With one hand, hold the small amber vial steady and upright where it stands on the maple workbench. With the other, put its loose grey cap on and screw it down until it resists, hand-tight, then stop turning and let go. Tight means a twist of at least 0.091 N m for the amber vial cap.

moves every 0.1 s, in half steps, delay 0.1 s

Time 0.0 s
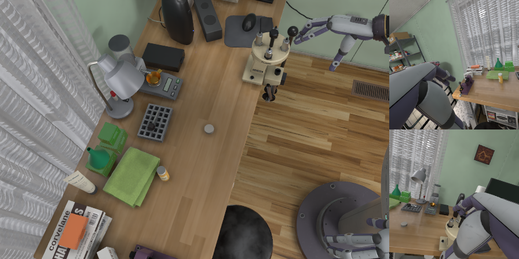C566 R572691387449586489426463557106t516488636i528615637m506616638r482616634 L567682265455587521586535538106t517512636i528385637m506384638r482384634

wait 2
Rr501490502
Rr504459498
Rr506431479
Rr505430459
Rr503457463
Rr501481473
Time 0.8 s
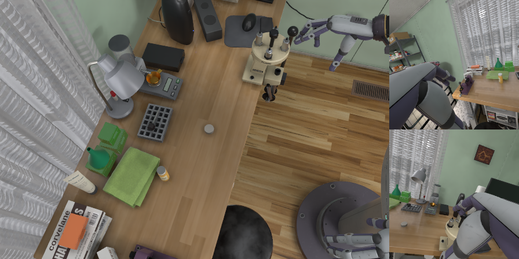C566 R572691387449586489426464557106t516488636i528615637m505616638r488550618 L567682265455587521586535538106t517512636i528385637m506384638r482384634

Rr500494487
Rr500497492
Lm500501500
Lm500519500r501510502
Lm500542495r504541499
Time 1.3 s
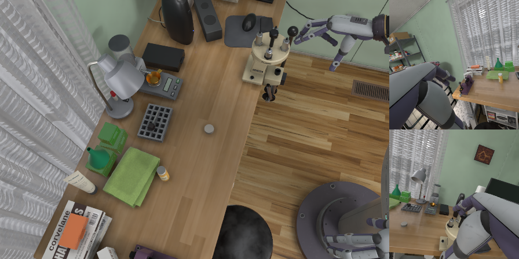C566 R572691387449586489426464557106t516488636i528615637m506616638r489531589 L567682265455587521586535538106t517512636i528385637m506385638r482384634

Lm500565476r506569479
Li500501500m500561461r505570459
Lm500538466r503544463
hold
Lr500505490
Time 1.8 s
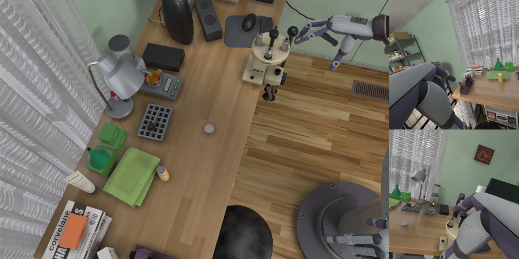C566 R572691387449586489426464557106t516488636i528615637m506616638r489531588 L567682265455587521586535538073t517512636i528386637m505460605r489463602

Li500501500m500501498r500503491
R499498498t500506501i499494501m500494500 L493504506498502501500t500494501i499509501
R498494492500498500500t500511501i499489501m500488500 L484508517497506503500t500489501i499514501
R494490487499496498500t500512501i499488500m500488500 L470516534491512505500t500488501i499514501
R491484484497496497500t500512500i499490500m500488500 L458526550486518508500t500488500i499512500
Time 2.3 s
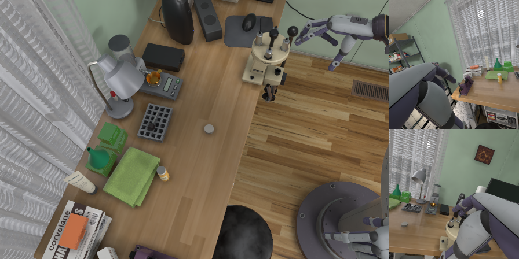C566 R572691387449586489426464556100t517493637i528609638m506610638r489531588 L565682267455587521586536535062t517507637i528394638m506463599r489469589

R484482480495496497500t500511500i499490500m500488500 L447534563481524512500t500489500i499511500
R478480473495496497500t500504500i500499500m500498500 L440538574477532515500t500488500i499510500
R471480473494498495500t501517500i499491500m500491499r500499496 L437540578473536516500t500495500i500503500
R470482475495500497500t500504500i500498500m500496500r500499500 L443540575472538518500t501483499i499516498m500502496r500501496
R469486478496502501500i500497500r500500501 L448538573472540518500t500498500i500502500m500501500r500501500
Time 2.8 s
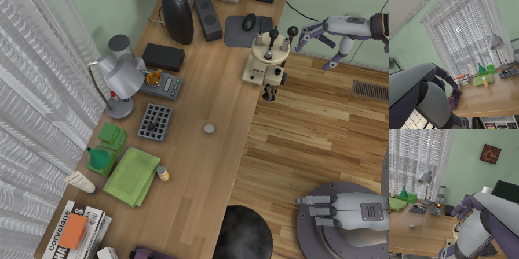C566 R567686381453587484423468555073t517508637i527598638m506597638r489531588 L551691284450585516587550505037t517490637i526410639m505463599r489469589

R470490482497504503500t500502500i500499500m500497500r500500502 L453536568472538518500i500502500m500500501
R470492484495506506500t499498500m500501500 L452534566472538518500t499503500i500494500r500500502
R473494485494506508500m500501500 L454534565472538518500i500497500
R473494487495506510500m500501500 L456534563474538518500t500499500
R474496489495504512500t500498500 L456536565472540518500
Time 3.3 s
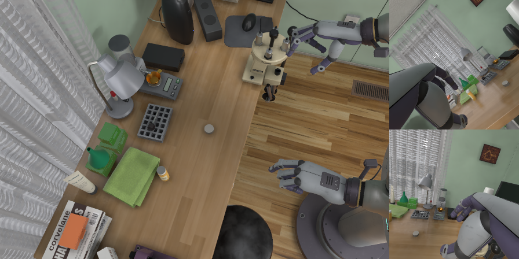C566 R559683376449584482426468559064t516512637i526593638m506593638r489530588 L537701303442580513572558462031t516486637i526413638m506464599r489470588

R474496489494504514500 L458536562472538518500
R473498491493504512500 L460534564472538518500
R473500491493504512500 L458534564472540518500
R475500493493502512500 L456534563473538516500
R473500493491502511500 L454536563474538518500
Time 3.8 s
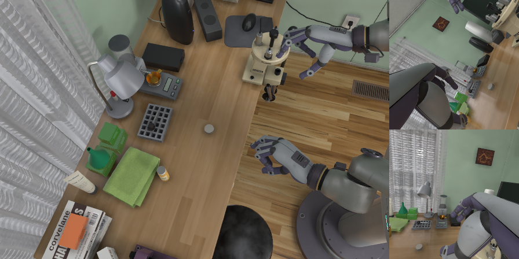C566 R552682373439577480433463564066t516510637i526593638m505593638r489530588 L526711320434574515542552425031t516486637i526412638m505464599r489470588

R472502496491502511500 L455538567472538518500
R471504494491500511500 L453542570472538518500
R471504494491500511500 L452542572472540518500
R470506496490502509500 L448546573474540518500
R470506498492500509500 L443550577474538518500
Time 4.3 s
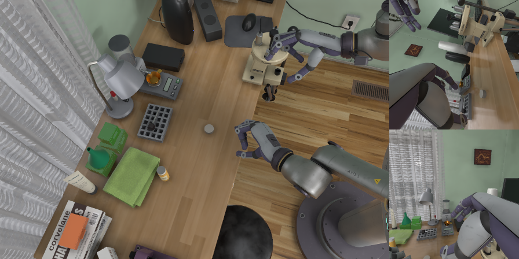C566 R544682371431568474437462568066t516510637i526593638m505593638r489530588 L514722339429568520504532406031t516486637i526412638m505464599r489470588

R475504499492500507500 L448550571477532515500
R477504498493500504500 L453546559483526513500
R481504499495500504500 L465534544490518509500
R485504500497500503500 L475524528493510506500
R492502500 L485510515497506505500
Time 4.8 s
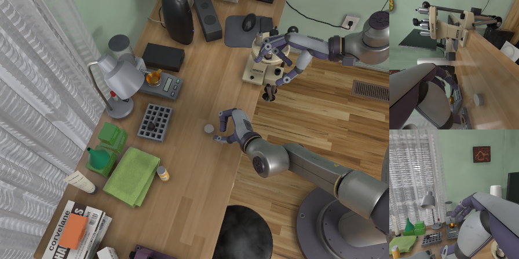C566 R537683371428562470439463570066t516510637i526593638m506593638r489530588 L501734356428564526476512404031t516486637i526412638m505464599r489470588

L493504504
hold
hold
L500500500
L497508505t500499500i500501500
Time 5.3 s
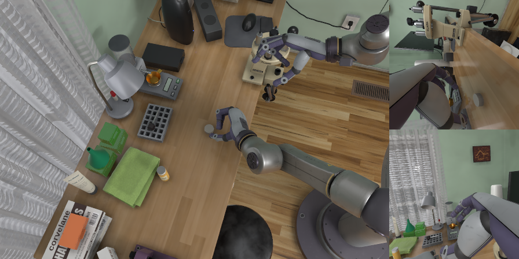C566 R535683371427562469439463570066t516510637i526593638m506593638r489530588 L500736358427563527473511404031t516486637i526412638m506464599r489470588

L492518509501502502500t500491499i499509499m500500498r500500498
L484534511501502504500t500498500i500502500m500499500r500499500
L482544511502502506500t500494499i499506499m500500499r500500499
L484544511t501484497i499516497m500502496r500501496
L488534508503502503500t500501500i500500501m500500501r500500501
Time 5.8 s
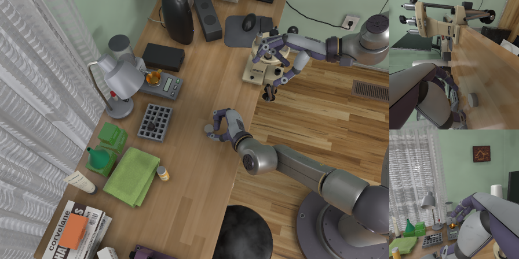C566 R536683371427562469439463570066t516510637i526593638m506593638r489530588 L497741360426561528472511405024t517481637i525417638m505464598r489469588

L491526505t500504501
L495520504501500502500i501490502m500499503r500499503
L496510501
hold
hold
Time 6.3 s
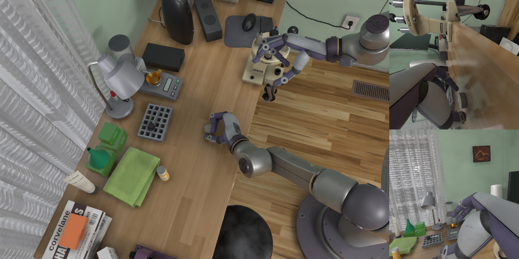C566 R536683371427562469439463570066t516510637i526593638m506593638r489530588 L495749362425559530471511405024t517481637i525417639m505464599r489469588

hold
L500504500t500496500i500504500
L500508500t500494500i499506500
L500508500t500494500i499506500
L500504500t500495500i500507500
Lt500496500i500507500
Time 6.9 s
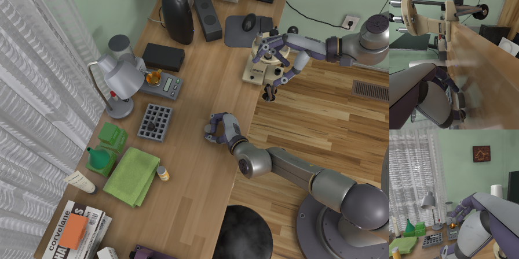C566 R536683371427562469439463570066t516510637i526593638m505593638r489530588 L495750362425559530471511405017t517476637i525422639m505464599r489469589

Lt500496500i500507500
Lt500496500i500507500
Lt500496499i500505498m500500499r500500499
Lt501489497i499512496m500501496r500501496
Lt502481495i499518493m500502495r500502495
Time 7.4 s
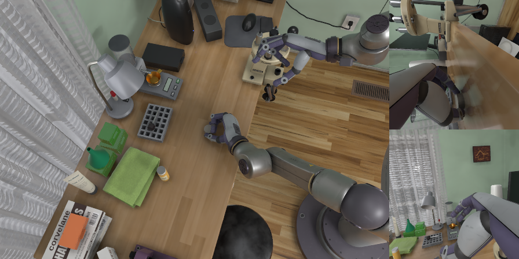C566 R536683371427562469439463570066t516510637i526593638m506593638r489530588 L495750362425559530471511405011t516473637i524428639m505464599r489469588

Rt500502500i500499500m500497500 L498498501t502480495i498519493m500502495r500501495
R498502501t500504500i500497500m500496500 L498488499502498499500t503480495i499520493m500502495r500501495
R494504500 L494474493504496499500m500502495r500501495
R485508498498500501500i500497500 L482456480503492495500m500502495r500501495
R479512498t500504500m500497500r500500499 L468446468500488492500m500502495r500501495
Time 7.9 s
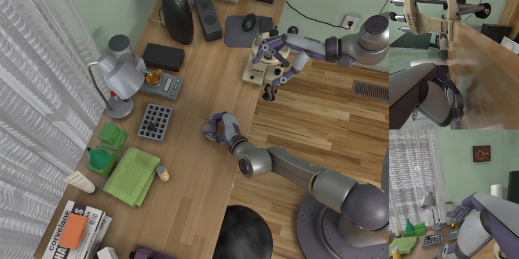C566 R535684371427562469439463570061t516513637i526591638m505590638r489530588 L494748361425559530473513405007t515471637i524430638m505466591r489471581

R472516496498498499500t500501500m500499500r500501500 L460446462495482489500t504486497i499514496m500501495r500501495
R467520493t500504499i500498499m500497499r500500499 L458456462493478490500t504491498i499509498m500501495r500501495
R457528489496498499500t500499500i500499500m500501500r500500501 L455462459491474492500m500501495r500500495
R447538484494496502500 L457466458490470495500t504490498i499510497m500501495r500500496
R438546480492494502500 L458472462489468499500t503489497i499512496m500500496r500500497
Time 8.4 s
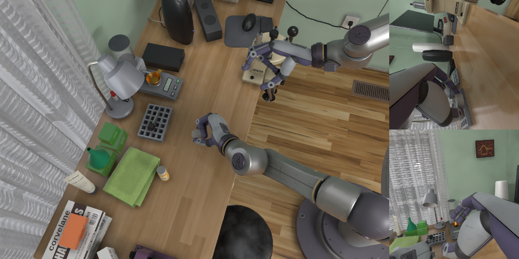C566 R527689369428561467438465570054t517517637i526588638m505587637r489531588 L484735351426566513491510401007t516472637i524429639m506469584r489472573

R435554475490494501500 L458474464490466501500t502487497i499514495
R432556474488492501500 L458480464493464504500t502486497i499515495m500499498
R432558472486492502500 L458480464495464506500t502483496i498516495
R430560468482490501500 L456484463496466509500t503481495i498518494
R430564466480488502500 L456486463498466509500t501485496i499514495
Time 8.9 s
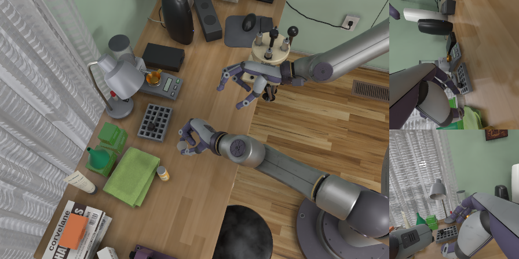C566 R509703362431557456433472569057t516515637i526589638m506588638r489530589 L473729339426566485522502403000t517468636i524435637m506468579r489472570

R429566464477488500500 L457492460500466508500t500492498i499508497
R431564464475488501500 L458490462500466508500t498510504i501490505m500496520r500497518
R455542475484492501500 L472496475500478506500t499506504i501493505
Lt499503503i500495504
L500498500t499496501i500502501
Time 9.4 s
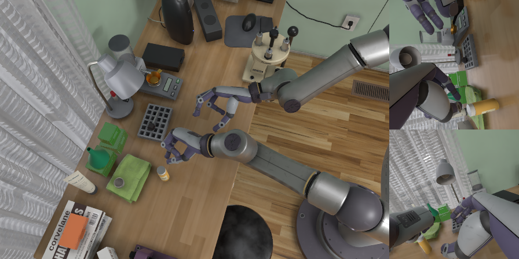C566 R492718352437547438425485565057t516515637i526589638m506588638r489530589 L462727329429561464549504413000t517463636i523439637m505466592r489471583

Lt499493500i499506500m500499502
Lt499493500i499506500
R500500500 L500500500502500499500t499501499i500495499
L499498498509496495500t499508499i502484501
L501494496520492490500t499512499i502483500
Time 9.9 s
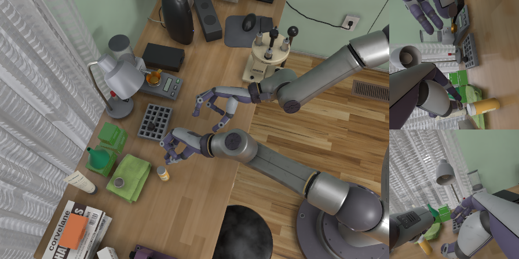C566 R492718353436547438426484565057t516515637i526589638m506588638r489530589 L462726329429561464549505413000t518459638i523443638m506463598r489469588

L501488498533488484500
L500484494544482481500
L502484491554480476500
L501484487559480475500t500501500
L501484487561480474500
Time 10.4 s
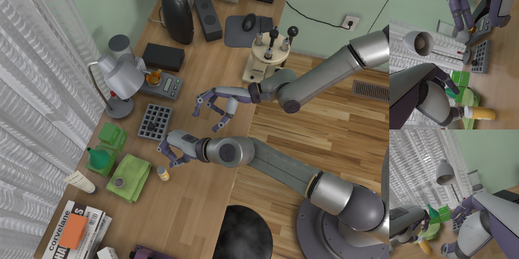C566 R492718352436547438426484565057t516515637i526589638m506588638r489530589 L463724328444580480561524425009t517471637i524426639m506464598r489469588

L501488487561480474500
L501490487561482474500
L499490484563482473500
L499490484563482472500
L499492484561480472500
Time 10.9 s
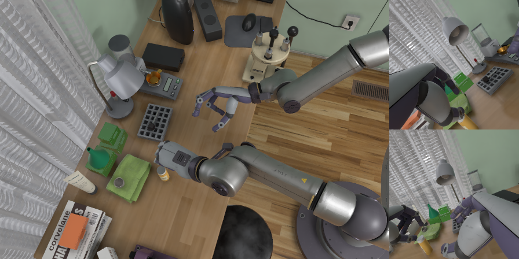C566 R492718353436547438426484565057t516515637i526589638m506588638r489530589 L463721326466591523580541457010t517471637i524426639m506464598r489469588

L500494485561480472500
L499496484563482472500
L497498484563482472500
L497498484561480472500
L500498485558480471500
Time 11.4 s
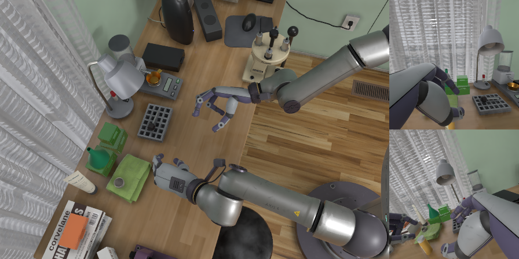C566 R492718352436547438426484565057t516515637i526589638m506588638r489530589 L463719323480572566595532495010t517471637i524426639m506464598r489469588

L499500484560480470500
L497502484560480470500
L497502484558478469500
L501500487554480470500
L499500490545484475500
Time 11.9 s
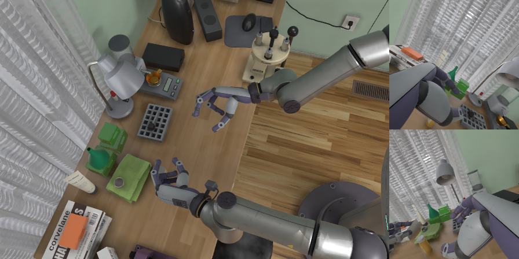C566 R492718353436547438426484565057t516515637i526589638m505588638r489530589 L463717320479533592597499523010t517471637i524426639m506464598r489469588

L498502492532488482500
L499500496519492488500
L501500498508496493500
hold
hold
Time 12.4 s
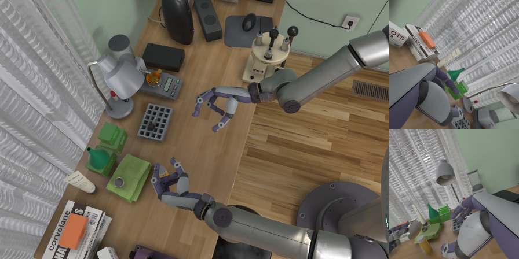C566 R492718353436547439426484565057t516515637i526589638m505588638r489530589 L462717318472512595593477530010t517471637i524426639m505464598r489469588

hold
Lt508497500i501492501m500498503
Lt535481495i503471500m500485523r500495513
Lt553459481i506442488m500432543r497462542
Lt549441463i507433475m500388524r492406540
Lt518434452i506445468m500391496r490389514
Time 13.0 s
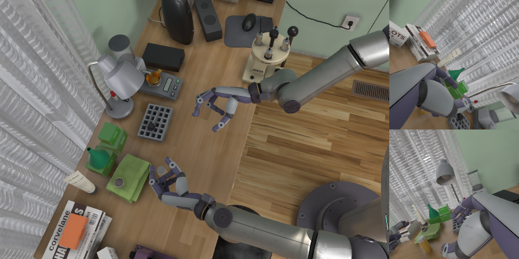C566 R492718353436547439426484565057t516515637i526589638m506588638r489530589 L462717318472512595593477530014t538463636i526409640m505457612r489467595

Lt491449461i503473480m500432477r491407480
Lt488474478i501489489
Lt491491494i501495495m500489489r498483484
Lt494497498m500491491r499494493
L493504504502500499500t495498500
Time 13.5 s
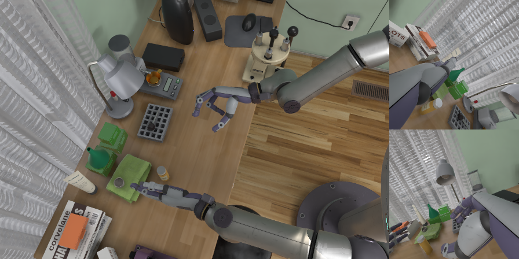C566 R492718353436547439426484565057t516515637i526589638m505588638r489530589 L462717318472512595593477530031t566388582i533344608m505337618r478343610

L484510511504498501500i500499499r500498498
L473522520510496499500t499499500
L462530528516494499500t500499500m500499499
L463538529518494499500m500500499
L469534523516494499500m500501500
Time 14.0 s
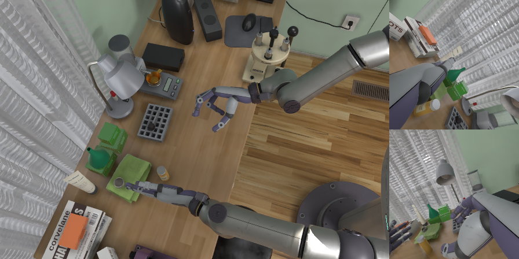C566 R492718353436547439426484565057t516515637i526589638m506588638r489530589 L457721322470506595592475530034t562386582i533341605m505330611r478340606

L478528517512494499500t498499500m500501500
L485524513508496500500t501500500
L492514509
L495508504
Lt499500500
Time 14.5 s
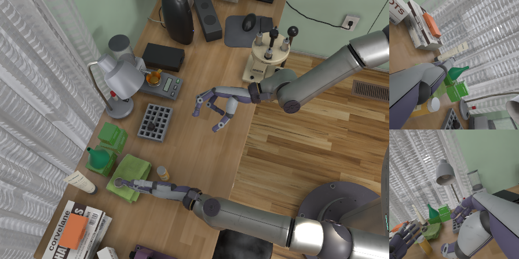C566 R492718353436547439426484565057t516515637i526589638m505588638r489530589 L452728326467497594591471531034t562386582i533341605m506331611r478340606

hold
hold
L500502500
L498508501
L496512499501500502500
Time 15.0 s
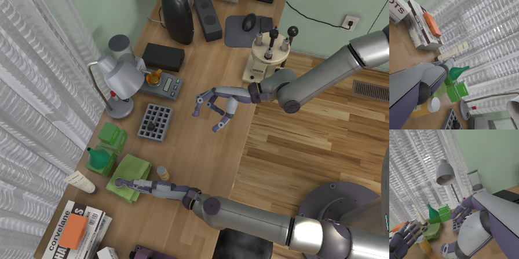C566 R492718353436547439426484565057t516515637i526589638m506588638r489530589 L451728326467496594591471531034t561386582i533341605m506331611r478340606

L496512499
L496510499501500502500
L498510501
L498514501
L498512501
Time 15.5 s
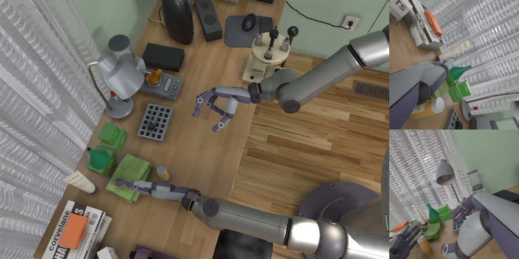C566 R492718353436547439426484565057t516515637i526589638m506588638r489530589 L451731326467496594591472531034t561386582i533341605m505331611r478340606

L500512500
L500510500
L500512500
L500512500
L500500500
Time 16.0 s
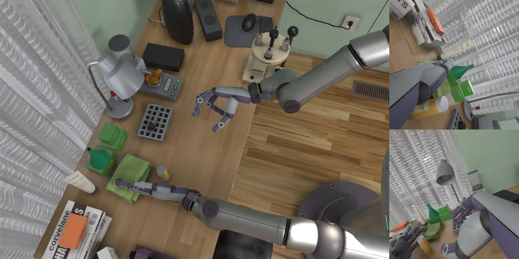C566 R492718353436547439426484565057t516515637i526589638m506588638r489530589 L450734326467496594591473531034t561386582i533341605m505331611r478340607

Lr500499499
hold
Lr500499498
hold
hold
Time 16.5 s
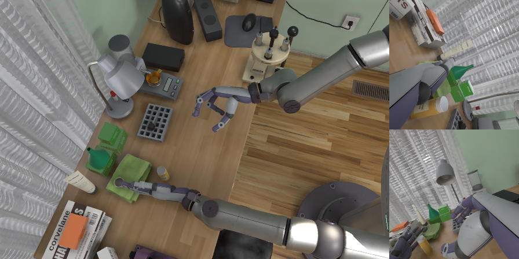C566 R492718353436547439426484565057t516515637i526589638m506588638r489530589 L450734327467496594591473531034t561386582i533341605m506331611r478340606

hold
L503502497
L505502496
L511502495
L517502495
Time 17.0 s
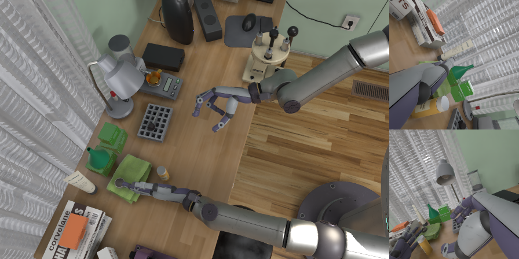C566 R492718353436547438426484565057t516515637i526589638m505588638r489530589 L451734326467496594591473531034t561386582i533341605m506331611r478340606

L521500492
L523500491
L524500489
L522500490502500499500
L520500490
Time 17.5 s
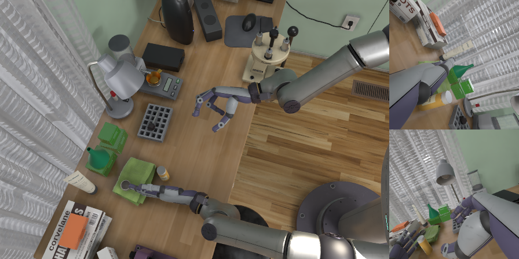C566 R492718353436547438426484565057t516515637i526589638m505588638r489530589 L457734324467496594591473531034t561386582i533341605m505331611r478340606

L519500493
L512500497
Lr500499500
L502502499
hold
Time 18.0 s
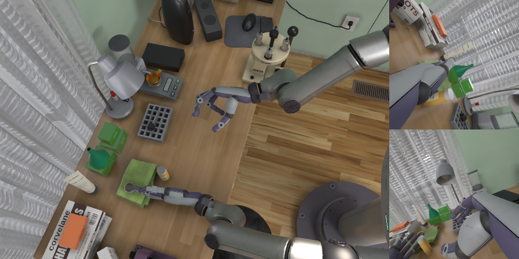C566 R492718353436547439426484565057t516515637i526589638m506588638r489530589 L459734323467495594591473530034t561386582i533341605m505331611r478339606

hold
L503500497r500499499
L508500493r500499498
L514500492
L517500493500498500500
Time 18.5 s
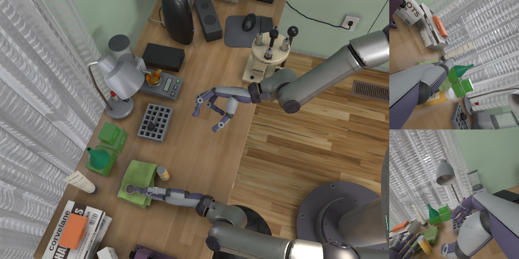C566 R492718353436547439426484565057t516515637i526589638m506588638r489530589 L460734322467495594591473530034t561386582i533341605m506331611r478339606

L513490494496500501500r500499498
L508482500490502503500
L508480506476506509500
L509488510459510518500
L507498508452510522500
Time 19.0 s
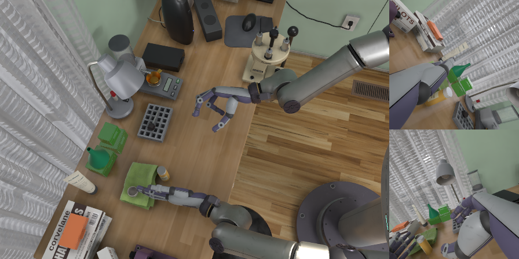C566 R492718353436547438426484565057t516515637i526589638m505588638r489530589 L464731322469503595593478531034t561386582i533341605m506331611r478338604

L503506503450510523500r500501501
L497514497448512523500
L489520491448512521500r500501501
L484528488448512521500r500501501
L480530483448512523500
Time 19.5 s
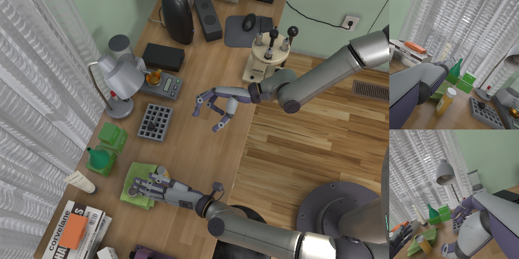C566 R492718353436547439426484565057t516515637i526589638m506588638r489530589 L464735321474540588597512523034t561386582i533341605m505331611r478339605

L477534478448510523500
L474534474448510523500
L467534472450510523500
L464532471452510520500
L469526478463508515500
